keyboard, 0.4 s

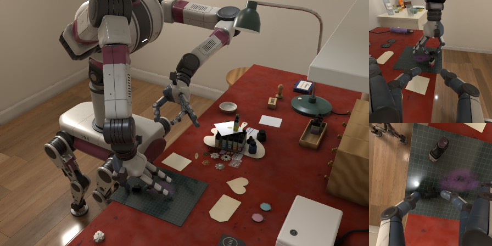R -148 754 806, 9 98 16, 98 -6 -19, 42, tips 0 -30 145, 23 101 130, 0 29 146, -23 101 130. L -63 640 1001, -32 42 -85, -92 7 38, 39, tips 0 29 145, 23 -102 129, 0 -28 147, -23 -102 129. Camera 778, 0 55 84, 100 0 0

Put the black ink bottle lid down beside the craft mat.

R> x4 thumb 0 3 0 index 0 -1 1 middle 0 -4 0 ring 0 -2 1
